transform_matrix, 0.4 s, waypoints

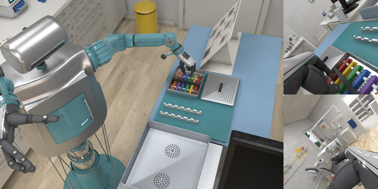R 509 -152 706, 83 55 -10, 54 -84 -11, 96, tips 15 -12 123, 21 106 124, 4 106 125. L 158 676 91, 2 1 -100, -93 -36 -2, 7, tips 15 -31 124, 15 -63 126, 6 -43 74. Base. Camera 947 -158 1233, -55 36 -75, 63 77 -9
right matrix: 0.145 0.538 0.830 0.509 -0.032 -0.836 0.548 -0.152 0.989 -0.106 -0.104 0.706; gripper: 0.096; thumb: 0.015 -0.012 0.123; index: 0.021 0.106 0.124; middle: 0.004 0.106 0.125
left matrix: 0.360 -0.933 0.020 0.158 -0.933 -0.360 0.013 0.676 -0.005 -0.023 -1.000 0.091; gripper: 0.007; thumb: 0.015 -0.031 0.124; index: 0.015 -0.063 0.126; middle: 0.006 -0.043 0.074
base: 0.000 0.000 0.000

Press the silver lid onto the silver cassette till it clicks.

right matrix: 0.146 0.539 0.830 0.509 -0.031 -0.836 0.548 -0.152 0.989 -0.106 -0.105 0.706
left matrix: 0.497 -0.867 0.023 0.157 -0.867 -0.497 0.011 0.676 0.002 -0.026 -1.000 0.093; index: 0.015 -0.062 0.126; middle: 0.006 -0.044 0.074
base: 0.000 0.000 -0.001
